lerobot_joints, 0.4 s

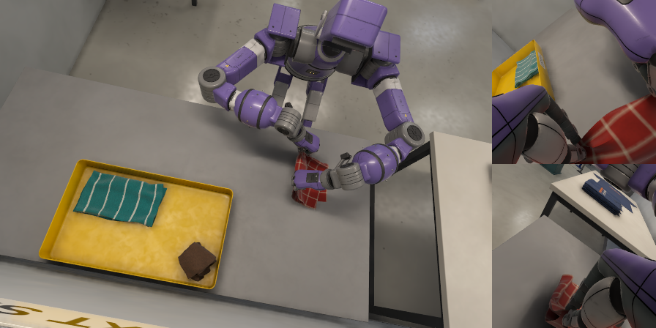R joints 121 40 -77 114 103 -65 -19, 435 -4 908, 1 1 -100, -3 100 1, 0, tips 15 40 125, 17 54 126, 6 45 63, -10 43 55. L joints 124 26 -79 77 109 -71 -40, 574 0 907, 0 1 -100, -3 100 1, 0, tips 17 -42 124, 18 -57 125, 7 -45 63, -10 -43 56. Torso joints 291. Base. Camera 939 -240 1882, -38 4 -93, -20 97 12
{"right_j1.pos": 121.0, "right_j2.pos": 40.4, "right_j3.pos": -76.8, "right_j4.pos": 114.5, "right_j5.pos": 103.1, "right_j6.pos": -65.2, "right_j7.pos": -19.1, "right_grip.pos": 0, "right_thumb_x.pos": 14.5, "right_thumb_y.pos": 40.0, "right_thumb_z.pos": 125.0, "right_index_x.pos": 17.0, "right_index_y.pos": 53.9, "right_index_z.pos": 126.3, "right_middle_x.pos": 6.2, "right_middle_y.pos": 44.8, "right_middle_z.pos": 62.5, "right_ring_x.pos": -9.8, "right_ring_y.pos": 43.0, "right_ring_z.pos": 55.4, "left_j1.pos": 123.7, "left_j2.pos": 25.9, "left_j3.pos": -79.4, "left_j4.pos": 76.7, "left_j5.pos": 109.3, "left_j6.pos": -70.9, "left_j7.pos": -40.1, "left_grip.pos": 0, "left_thumb_x.pos": 16.8, "left_thumb_y.pos": -42.2, "left_thumb_z.pos": 124.3, "left_index_x.pos": 18.5, "left_index_y.pos": -57.1, "left_index_z.pos": 125.1, "left_middle_x.pos": 6.7, "left_middle_y.pos": -45.4, "left_middle_z.pos": 62.8, "left_ring_x.pos": -10.0, "left_ring_y.pos": -42.9, "left_ring_z.pos": 55.7, "t1.pos": 290.8, "forward.pos": 0.0, "left.pos": 0.0, "turn_left.pos": 0.0}

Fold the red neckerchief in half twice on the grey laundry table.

{"right_j1.pos": 112.9, "right_j2.pos": 54.0, "right_j3.pos": -77.6, "right_j4.pos": 116.6, "right_j5.pos": 104.4, "right_j6.pos": -63.4, "right_j7.pos": -33.8, "right_grip.pos": 0, "right_thumb_x.pos": 17.4, "right_thumb_y.pos": 67.3, "right_thumb_z.pos": 113.1, "right_index_x.pos": 21.1, "right_index_y.pos": 26.6, "right_index_z.pos": 113.4, "right_middle_x.pos": 6.2, "right_middle_y.pos": 44.6, "right_middle_z.pos": 63.1, "right_ring_x.pos": -9.8, "right_ring_y.pos": 42.5, "right_ring_z.pos": 55.5, "left_j1.pos": 119.2, "left_j2.pos": 14.2, "left_j3.pos": -82.6, "left_j4.pos": 69.5, "left_j5.pos": 104.2, "left_j6.pos": -63.5, "left_j7.pos": -38.3, "left_grip.pos": 0, "left_thumb_x.pos": 18.0, "left_thumb_y.pos": -65.7, "left_thumb_z.pos": 113.6, "left_index_x.pos": 20.7, "left_index_y.pos": -35.0, "left_index_z.pos": 115.2, "left_middle_x.pos": 6.7, "left_middle_y.pos": -45.4, "left_middle_z.pos": 62.8, "left_ring_x.pos": -9.9, "left_ring_y.pos": -42.6, "left_ring_z.pos": 56.0, "t1.pos": 290.8, "forward.pos": 0.0, "left.pos": -0.2, "turn_left.pos": 0.0}
